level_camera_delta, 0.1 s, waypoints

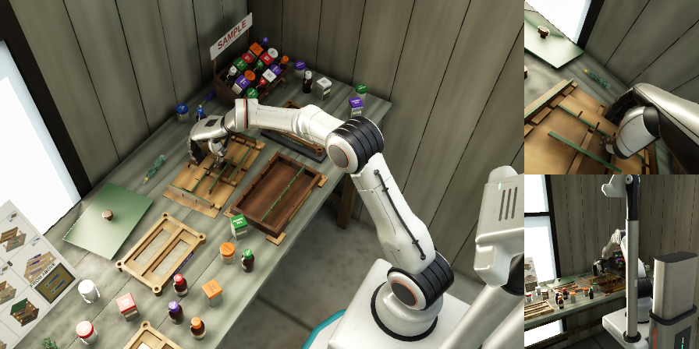R -183 1257 1060, -2 100 2, -88 -3 47, 38, tips 21 37 177, 34 96 178, 9 97 178, -14 57 94, -31 55 84. Base. Camera 1288, -1 78 62, 100 1 0

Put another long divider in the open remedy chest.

R500500500500500500491t500505500i500494500m500495500r500501499l500500500 B500500500
